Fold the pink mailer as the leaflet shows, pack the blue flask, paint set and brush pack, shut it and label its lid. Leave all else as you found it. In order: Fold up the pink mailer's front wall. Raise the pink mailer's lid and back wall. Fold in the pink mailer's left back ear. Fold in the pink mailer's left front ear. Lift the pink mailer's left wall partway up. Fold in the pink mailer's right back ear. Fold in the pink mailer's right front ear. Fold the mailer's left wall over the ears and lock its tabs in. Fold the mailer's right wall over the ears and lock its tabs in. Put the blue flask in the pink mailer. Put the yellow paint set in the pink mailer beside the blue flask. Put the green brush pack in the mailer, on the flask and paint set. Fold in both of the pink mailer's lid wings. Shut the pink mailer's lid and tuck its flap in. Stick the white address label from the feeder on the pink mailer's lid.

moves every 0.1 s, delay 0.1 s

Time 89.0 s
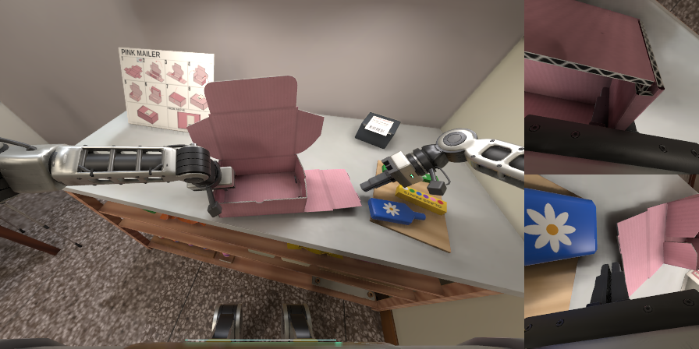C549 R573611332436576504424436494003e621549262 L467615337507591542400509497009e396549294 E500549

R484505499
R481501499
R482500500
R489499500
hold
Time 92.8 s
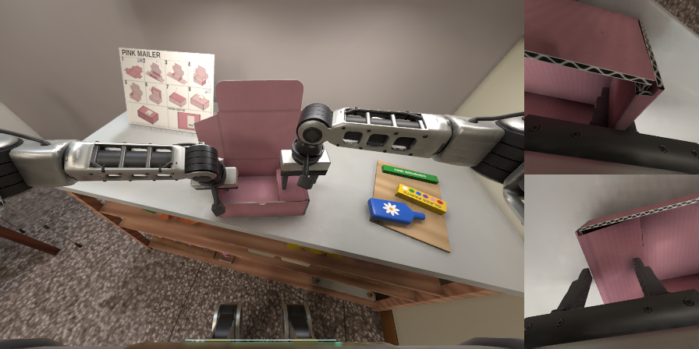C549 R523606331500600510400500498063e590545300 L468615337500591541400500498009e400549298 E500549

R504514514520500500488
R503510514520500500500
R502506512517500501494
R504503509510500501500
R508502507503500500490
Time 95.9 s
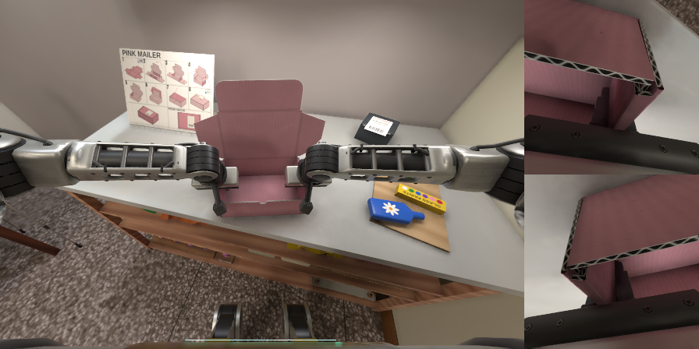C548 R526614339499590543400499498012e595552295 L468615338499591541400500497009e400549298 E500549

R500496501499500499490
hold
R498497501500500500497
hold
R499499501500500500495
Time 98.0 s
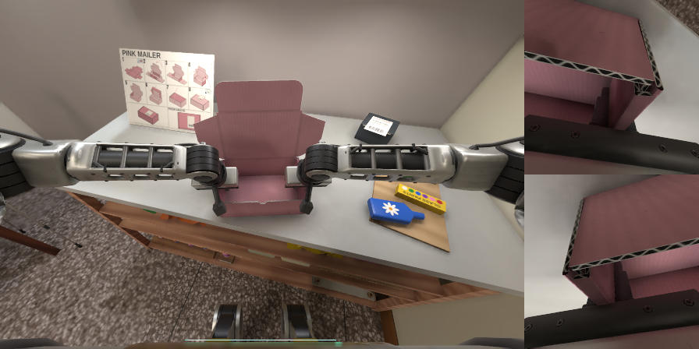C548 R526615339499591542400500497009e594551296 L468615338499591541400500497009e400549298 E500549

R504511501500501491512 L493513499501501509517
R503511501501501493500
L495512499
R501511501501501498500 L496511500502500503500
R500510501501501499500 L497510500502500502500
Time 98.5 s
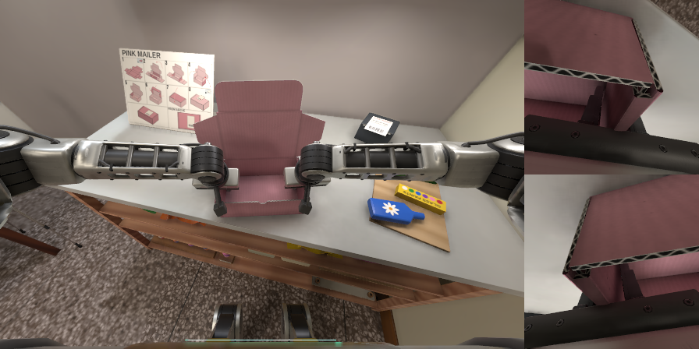C548 R528615339505591542400507497026e592551297 L467615338493591540400493498026e402549299 E500549

R498505501501501503500 L500505500502500497500
R495499501501501507496 L502500500502500492496
R496499501501501505500 L501499500503500494500
R499500500
hold
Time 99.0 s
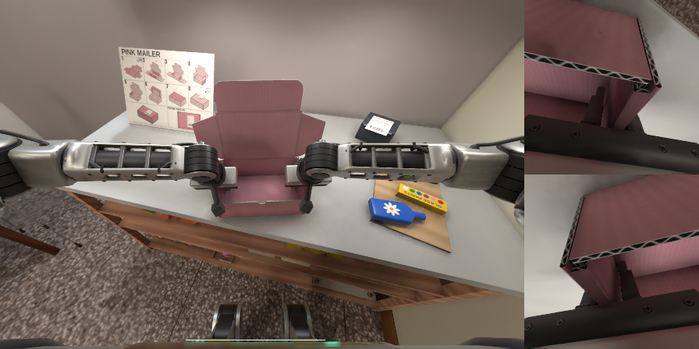C549 R526614339499591542400500498022e595551295 L467614337499591542400500498022e400549297 E500549

hold
hold
R500501500500500500478 L500502500500500500478
hold
hold
hold
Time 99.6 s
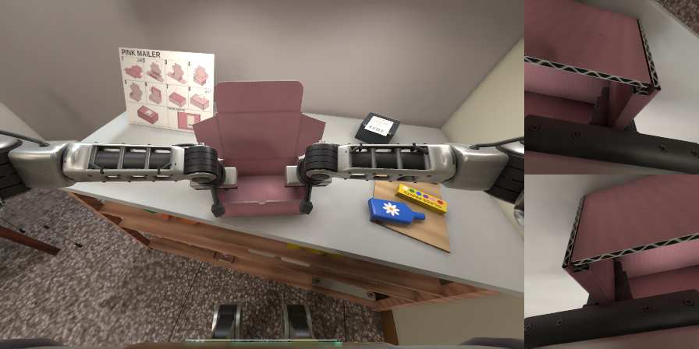C549 R526614339499591542400500498009e595551295 L467614337499591542400500498009e400549297 E500549

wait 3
R501501508500502500500 L500502509500501500500
R501502516500503500500 L500502519500502500500
R501502519500503500500e492497506 L500503523500503500500
R501502517500503500500 L500503521500503500500
R501502510 L500503513
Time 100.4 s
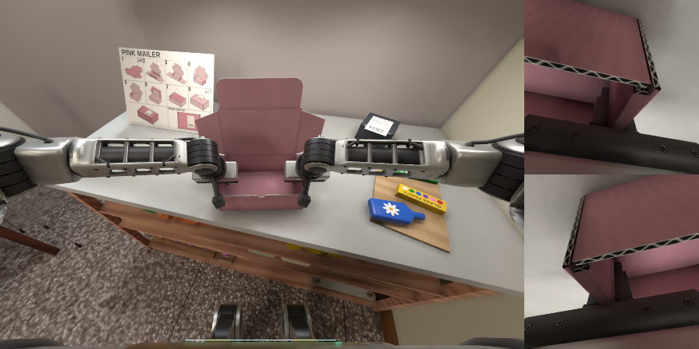C549 R526615344500591542400500500009e593550296 L468615344500591542400500500009e401548298 E500549

R501502504 L500503505
R500502501500501499500
hold
hold
R500501501500500500500 L500501501
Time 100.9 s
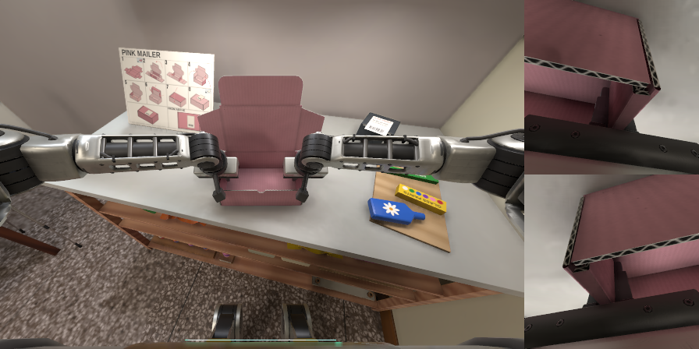C549 R526614346501591542400500501009e592550297 L468615347501591542400500501009e402548299 E500549

hold
hold
hold
R500500500 L500500500
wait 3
R500500500500500500515 L500500500500500500515
hold
hold
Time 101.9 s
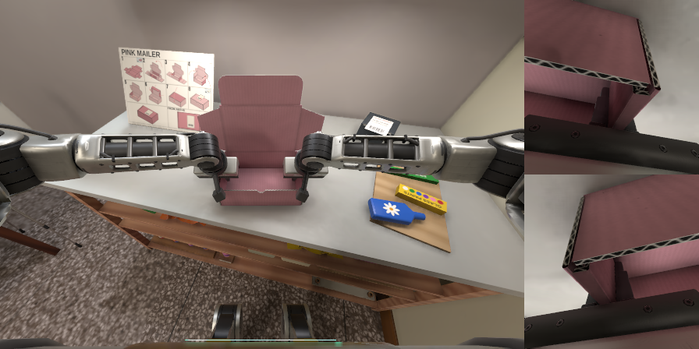C549 R526614346500591542400500501024e592550297 L468614347501591542400500501010e402548299 E500549

hold
hold
R500494499 L500493499
R500484498500501500500 L500482498
R500472497 L500469496
R500462495 L499458495
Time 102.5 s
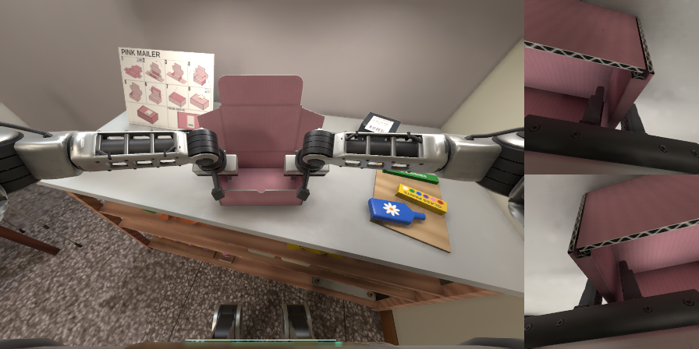C549 R527611346501591543400500502024e592549297 L468611346501591542400500501024e401547298 E500549

R504456493499498499500 L496451494499505499500
R510456491498495498500e511475496 L492449493496513498500e481472488
R522467487496488495500e519476488 L485453493494522497500
R538484483493479491500 L480460494494532495500
R547497481490474490507 L478467499495538492505
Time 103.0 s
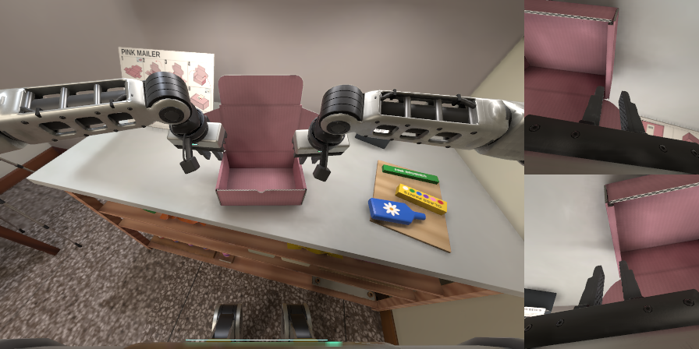C549 R532590341501592540400504492024e599537294 L464585343511592536402503520024e392534293 E500549

R549504480490472490500 L478473507497539490500
R548508480490471491511 L480479515500539489505
R546512479490471492500 L484485524503537487500e504512505
R544515480491472494510 L486489530505535486506e512517513
R541515481492474495500 L489494531507531486500
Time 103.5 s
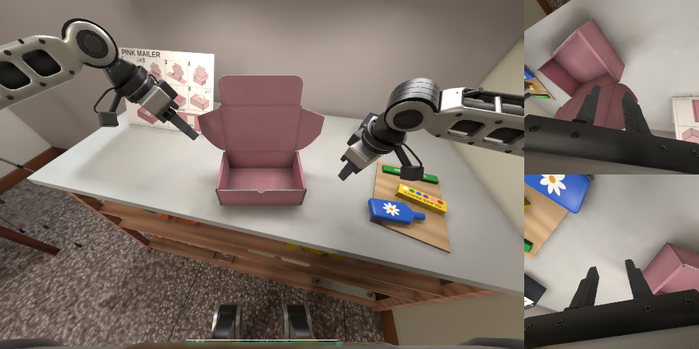C549 R558591330500597522420514442041e616535275 L453570349547587513442520579034e384535285 E500549

R539514482492476495510 L490496532508527486505
R541514481492475496500 L491498528508522488500
R544516480491472497510 L493498523507517490504
R540514481492474498500 L496498514505510493500
R530510486494480499509 L498500506
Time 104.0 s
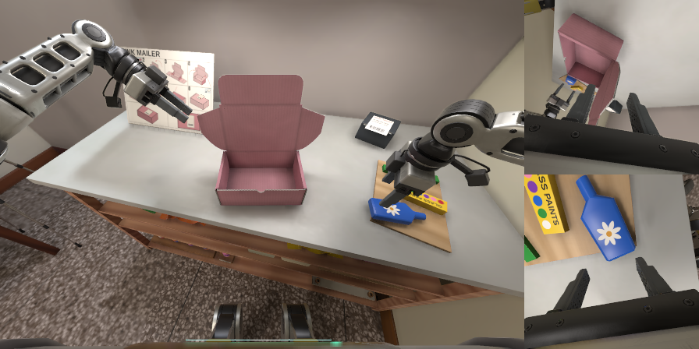C549 R581599319500600507459506409071e624536258 L447568364569572494490517598049e398540297 E500549

R517506492496488499500 L498501502501501500500
R506503497
L500500500
R500500500
hold
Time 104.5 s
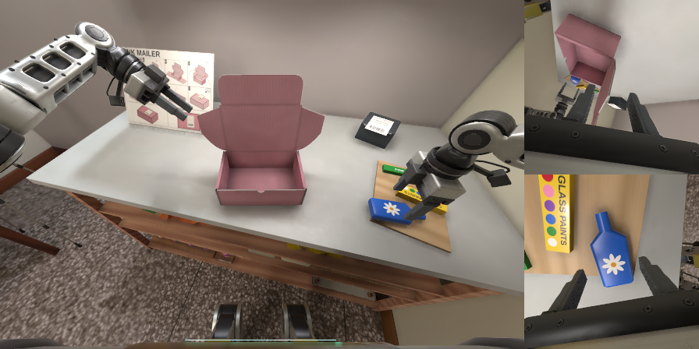C549 R589603314500600500478500402080e625536253 L447567366571570493495515599049e400540299 E500549

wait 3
L500499500
hold
hold
R500501500
R499509500
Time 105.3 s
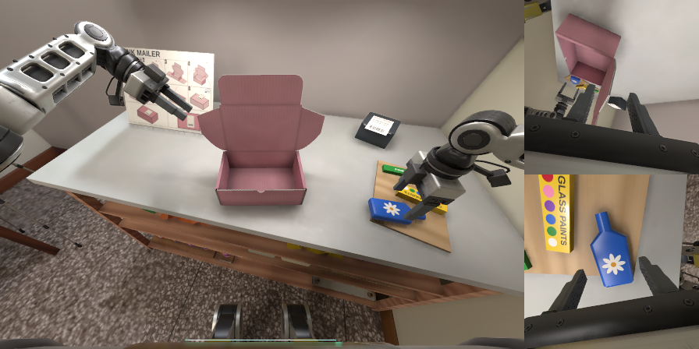C549 R589603315500600500478500403080e625536253 L447567366571570493494515599049e400539299 E500549

R498517499
R498520499
R499520500500500500503e499501505
R500518500e499500504
R500514501
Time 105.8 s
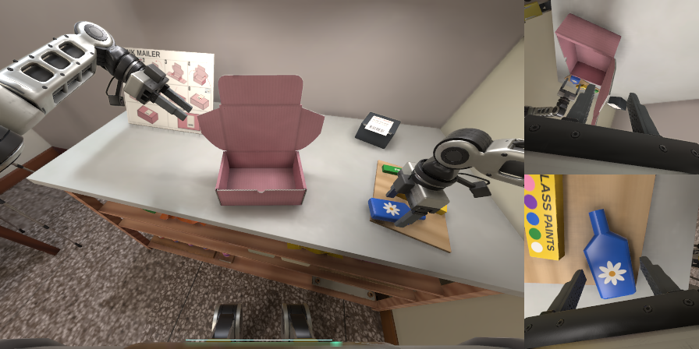C549 R589612314500600500478500402083e624537255 L447567366571570493494515599049e400540299 E500549

R500509500
hold
hold
R499500500500500500473
hold
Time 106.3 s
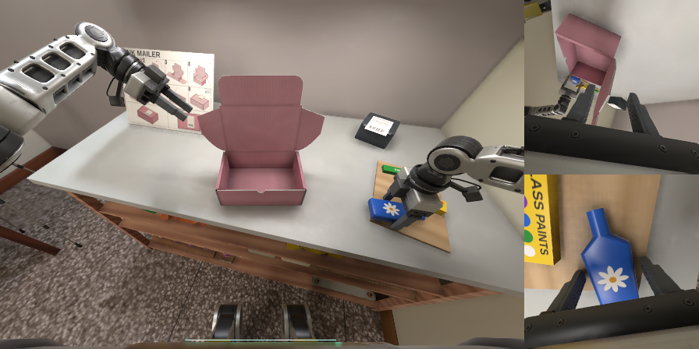C549 R589615314500600500478500403083e624538256 L447568366571570493494515599049e400540299 E500549

R500500500
hold
hold
R500500500500500500492
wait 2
R500488500
R498475501
R489467505500505500500
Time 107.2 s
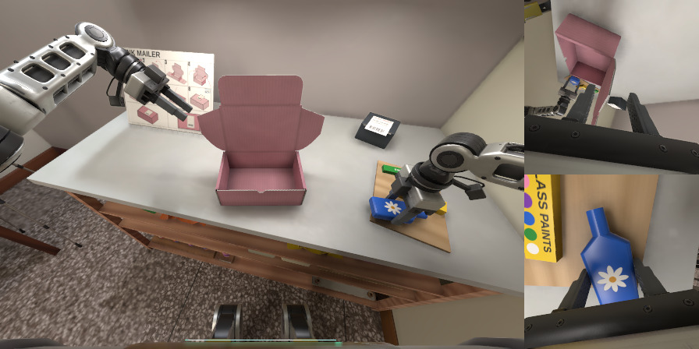C549 R588612314500600500478500403062e624537255 L447568366571570493494515599049e400540299 E500549

R477465511500510500500
R463470518500515500500
R453477523500519500500e483496543
R449481524500521500500e477493548
R448481524500522501500
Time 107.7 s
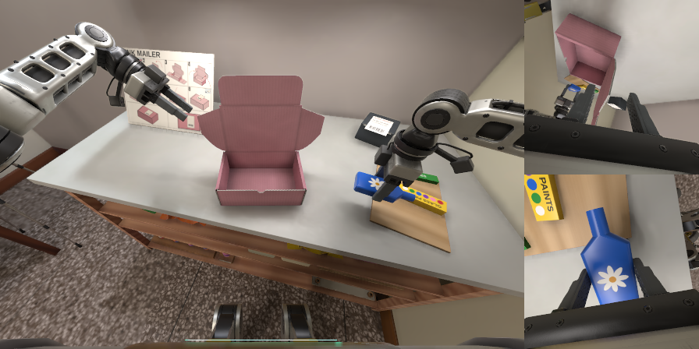C549 R570596323501600500453500412062e620535267 L447568366571570493494515599049e400540299 E500549

R448483524500522501500
R447484523500521500500
R445487520500521500500
R443491517501522500500
R443496515501522500500e455496532
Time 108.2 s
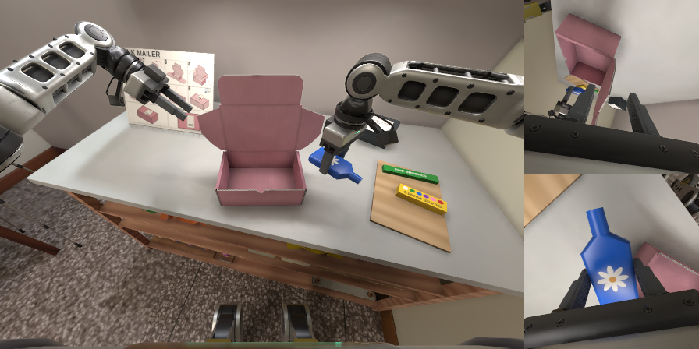C549 R541588336500600499422500438062e602532292 L447567366571570493494515599049e400539299 E500549

R442499513501522501500e453497528
R441500511501522501500e450498524
R441501510500521500500e447499520
R441501510500521500500
R443502510501521501500
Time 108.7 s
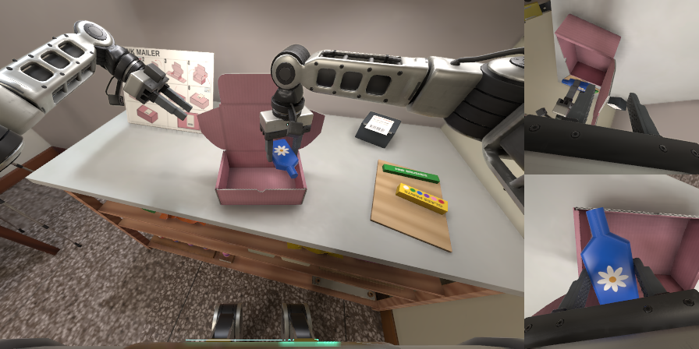C549 R508587343501600499403501475062e574530307 L447567366571570493494515599049e400539299 E500549

R450512509501518501500
R460523507500515500500
R478534504500509500500
R493541502
R501544501e497521498
